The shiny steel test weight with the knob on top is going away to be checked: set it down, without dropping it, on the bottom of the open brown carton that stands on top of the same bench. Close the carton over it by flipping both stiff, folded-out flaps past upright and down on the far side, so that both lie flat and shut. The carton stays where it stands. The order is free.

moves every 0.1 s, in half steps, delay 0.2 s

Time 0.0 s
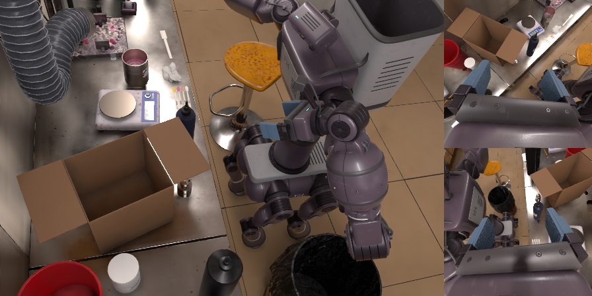C555 R508679519526550417404505473094e513723609 L551679395432559544562513578094e617723340

hold
L495512503500496498500
L486532508499490494500
L476556512500482488500
L466576518501476482500
L462590522502472478500
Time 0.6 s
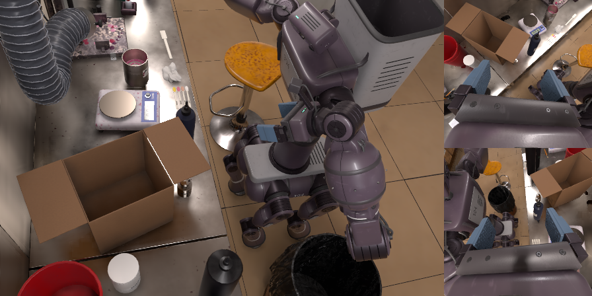C555 R508679519526550417404504473094e513723609 L549683396432561540558512581094e618723340

L460598521502470478500
L462600520504470476500
L464600518506470477500
L465600514506470477500
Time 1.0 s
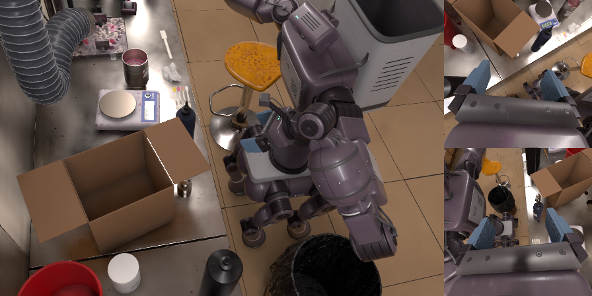C555 R508679519526550417404504473094e513723609 L540705401436573526539501592094e622721340

L467602513508472477500
L472604509508472477500
L479606506510470477500
L487604502510468479500
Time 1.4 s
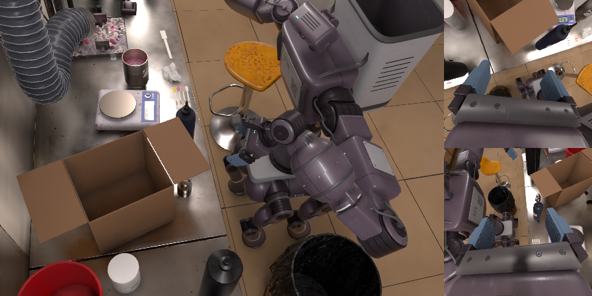C555 R508679519526550417404504473094e513723609 L534724403444580519521492597094e623714340

L496604497510468479500e476504498
Re500500500 L503606494509468481500e471556491
L505610495509468481500
L511608494509468483500
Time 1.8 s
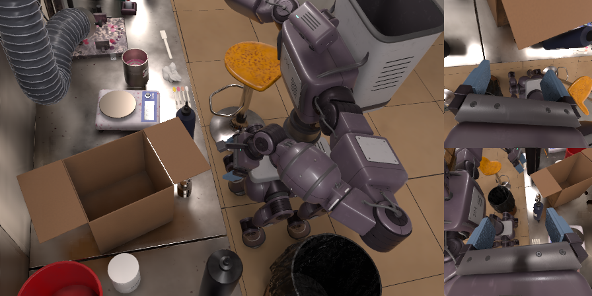C555 R508679519526550417404504473094e513723609 L533746404453588513497484599094e621706341

L517604495511468484500
L517606493511468486500
L513610494508468487500
L501608506504468490500
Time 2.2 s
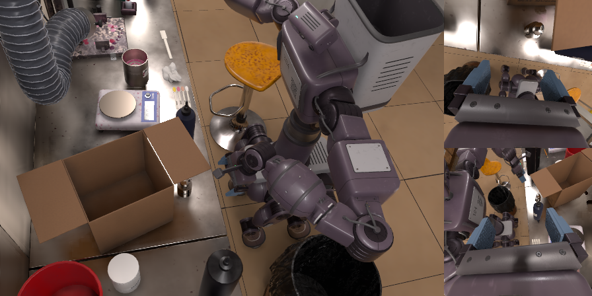C555 R508679519526550417404504473094e513723609 L535769402462592510472478593094e617721340

L487602518496472497500
L466590533487478504500
L447576546478486508500
L435554558471494513500e397598553
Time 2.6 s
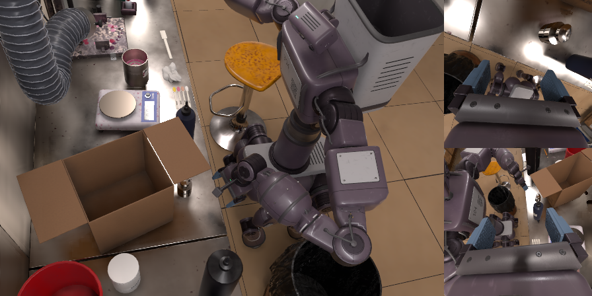C555 R508679519526550417404504473094e513723609 L533793406464593500450480585094e611750345

L430534561467500516500e393572556
L434516553468504519500e405554554
L445508545475506516500
L460504532482506511500
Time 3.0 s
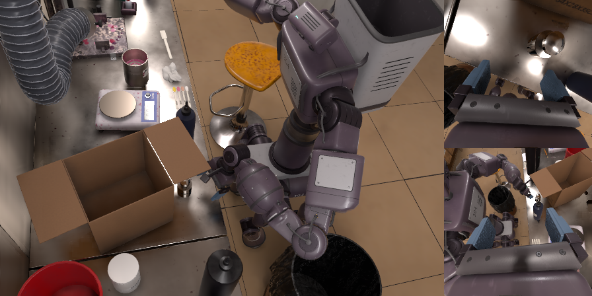C555 R508679519526550417404504473094e513723609 L519802417454587480450494587094e591767356

L472500521486506508500
L486498512493504505500
hold
hold
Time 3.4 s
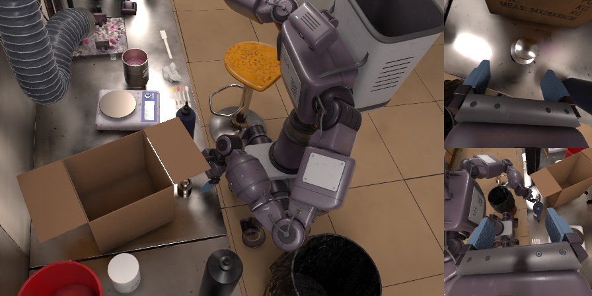C555 R508679519526550417404504473094e513723609 L513802422449581473454500589094e583771361

L494502499500500500460
L462504487500500500460
L431506476500500500460
L435504474
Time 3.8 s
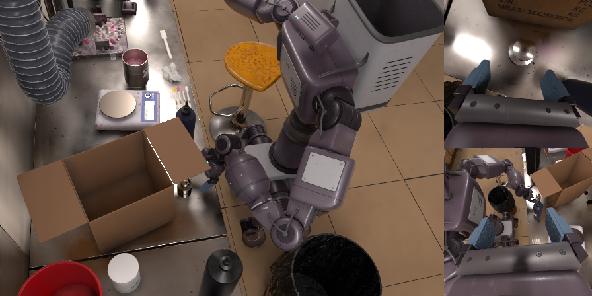C555 R508679519526550417404504473094e513723609 L510803422448581473454500589094e581770362

L462502485
L485500493500500502460
L496500499500500502460
L500500500500500500460
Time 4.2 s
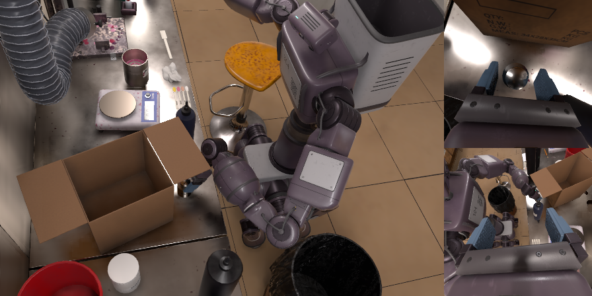C555 R508679519526550417404504473094e513723609 L500803418448581473454500589053e578769362

L500500500500500500460
hold
hold
L512488514
L527480529500498500500
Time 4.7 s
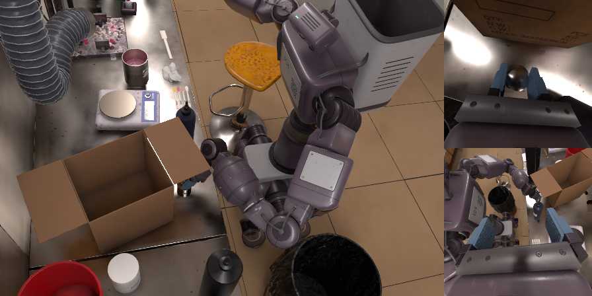C555 R508679519526550417404504473094e513723609 L500803418448581473454500589038e578769362

L549476553500496500500e480498511
L568472573500496502500e459482511
L575470582502496502500e440470516
L570464577e429460520
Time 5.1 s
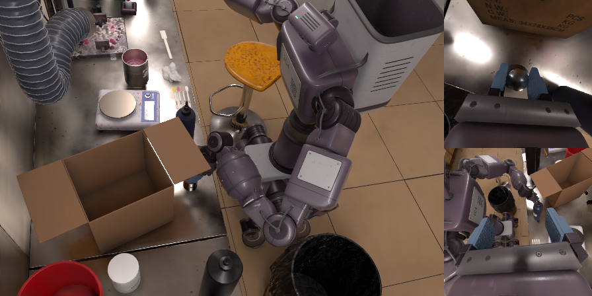C555 R508679519526550417404504473094e513723609 L508801425449581472452501588038e576770364

L550440560500504500500e420434514
L533410540500510500500e420402504
L511390518500514500500e433376490
L497384504500516500500e456384484
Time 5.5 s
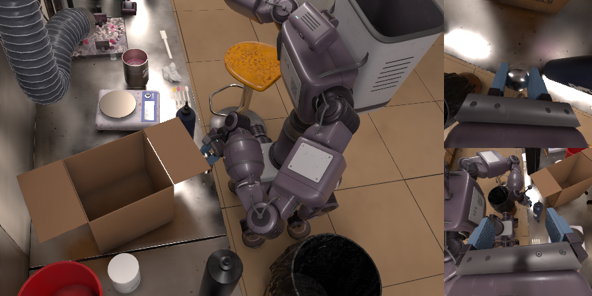C555 R508679519526550417404504473094e513723609 L520791439448581473453500588038e563762367

L490394498500514502500e478412486
L488408498500510502500e493470495
L488412500500506502500e497510506
L489404502e480470509
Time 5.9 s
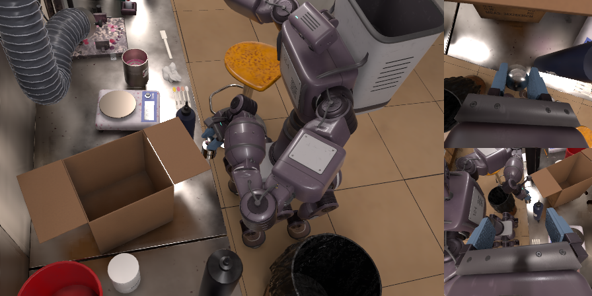C555 R508679519526550417404504473094e513723609 L519768440446581478463500593038e553739365

L488390508500498502500e464396506
L489380516500490502500e457352515
L494380523500482502500e459346527
L497382530500474502500e464342542
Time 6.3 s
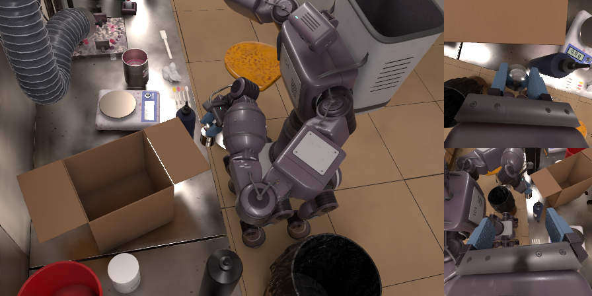C555 R508679519526550417404505473094e513723609 L517750441446581478463500593038e549732366

L496388532500468500500e475344550
L493396529502464500500e489358551
L491412519502462502500e500382545
L481430503500460502500e512398535
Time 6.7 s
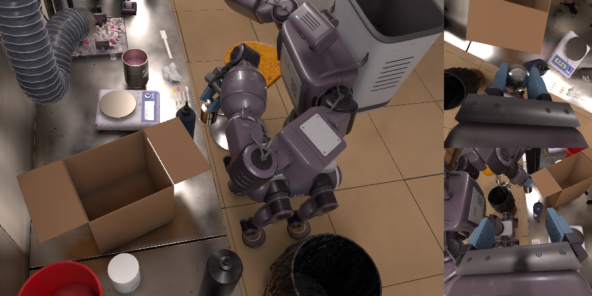C555 R508679519526550417404504473094e513723609 L516725448453581466443501582038e542693376

L473444491500460502500e520412526
L469454480500460502500e525424521
L468464474500462500500e527432517
L462472465500462500500e528440515
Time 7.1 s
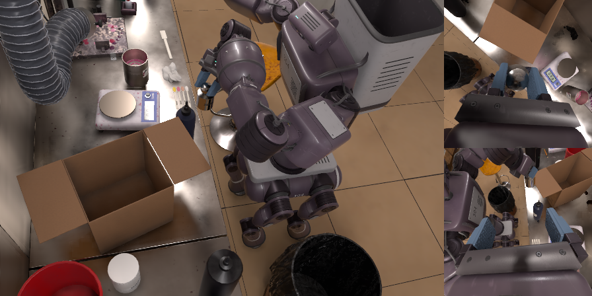C555 R508679519526550417404505473094e513723609 L510714446464581454422500562038e545675383

L460478462502460502500e524448516
L457484458500460502500e522456516
L455488456500462500500e517460519
L452492451500462500500e515464519
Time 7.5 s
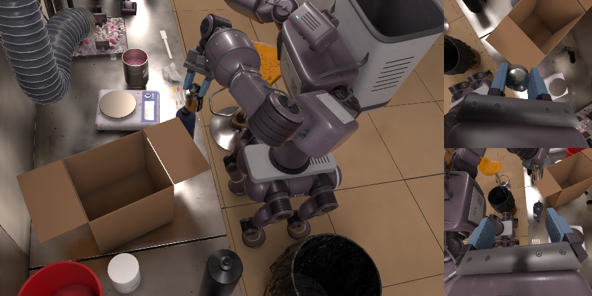C555 R508679519526550417404504473094e513723609 L503711439476581447408500540037e549666385

L452494449500460500500e510468522
L453498445500460500500e503472529
L449502444500462500500e496478532
L447504444500462502500e489490529
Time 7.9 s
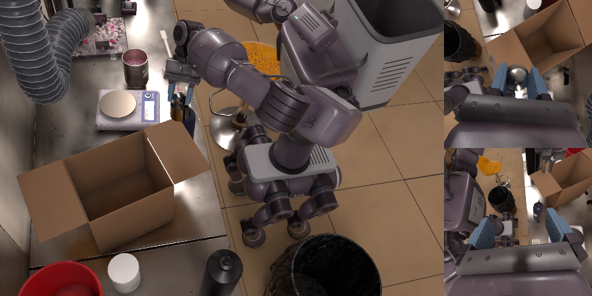C555 R508679519526550417404504473094e512723609 L493710428493581442401500512037e551659389

L445504442500460502500e478508522
L446506440500460500500e468522519
L446510438500462498500
L444510437500462500500
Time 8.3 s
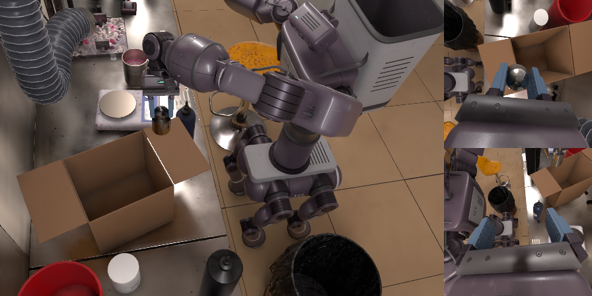C555 R508679519526550417404505473094e513723609 L481712415509581443401500483037e549657394

L444516435498462500500
L444522435498466500500
L452526441500472500500
L469522456500484500500
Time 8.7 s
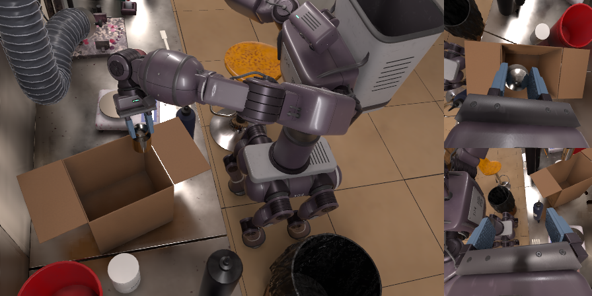C555 R508679519526550417404505473094e513723609 L468717400527581448411500454037e539668398

L484514473500492500500
L494506491
hold
hold
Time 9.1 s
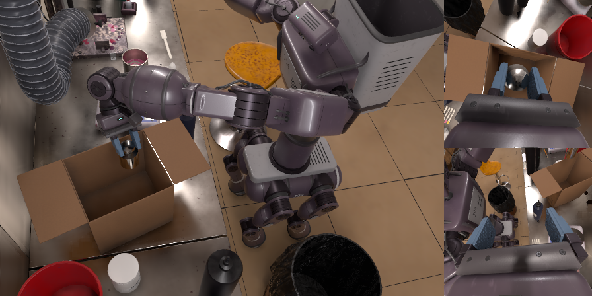C555 R508679519526550417404504473094e513723609 L464720393531581451416500446038e535674400

L502494502
hold
hold
L501494504
hold
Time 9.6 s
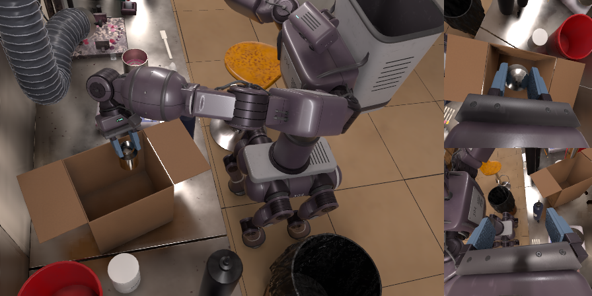C555 R508679519526550417404505473094e513723609 L463721392531581451415500447038e534675400

L504492503
hold
hold
L500494502
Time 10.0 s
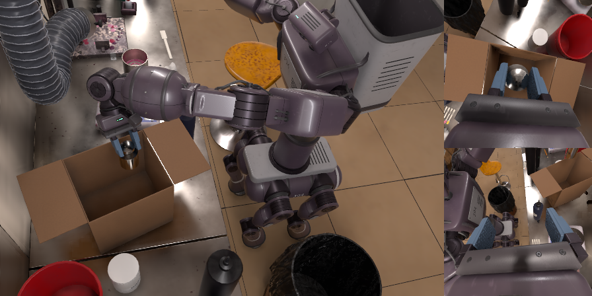C555 R508679519526550417404505473094e513723609 L464721393531581451415500447038e535675400

R498506500e496506499 L498504502e496506499
R494524499500500498500e491520503 L496524501498500498500e488526486
R490544498501500496500e485538505 L494546499501500496500e481548468
R488556498e482548509 L492560499501500496500e479558458
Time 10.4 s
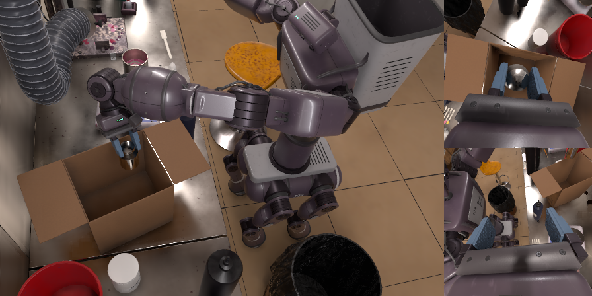C555 R508680519526550417404505473094e513724609 L464722393531581451415500447038e534675399

R494556497e482550509 L494556499e482558452
R506544501e480542509 L504536503e486550455
R510534504e479536506 L508522503e490546454
R510528504500500502500e477530506 L506516503500500502500e492542456
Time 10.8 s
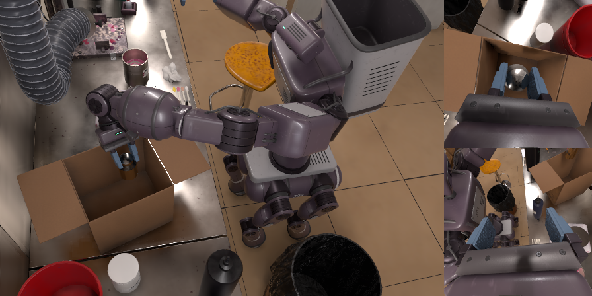C555 R505692518527550418404507473094e509733611 L462736392533580451415502447038e530687391

R512514502e477518504 L506504503500500502500e496526465
R514498502499500504500e489502502 L508484503499500504500
R513490504e500494502
Re504498501 L507484505
